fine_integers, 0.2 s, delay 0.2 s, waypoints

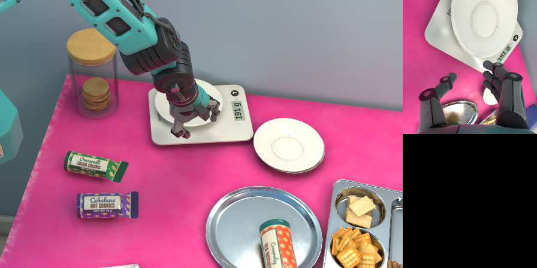R 284 497 86, -8 36 -93, -12 92 37, 44, tips 0 -30 122, 19 28 123, 0 29 123, -19 30 123. Camera 987 -111 1090, -50 44 -74, 62 78 5
28378,49717,8620,2041,-30216,-5693,4422,0,-3033,12159,1935,2846,12325,0,2869,12314,-1935,2952,12315

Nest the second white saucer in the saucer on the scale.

31255,52148,8322,-34,-30712,-4582,4505,0,-3117,12140,1935,2854,12338,0,2842,12355,-1935,2928,12310
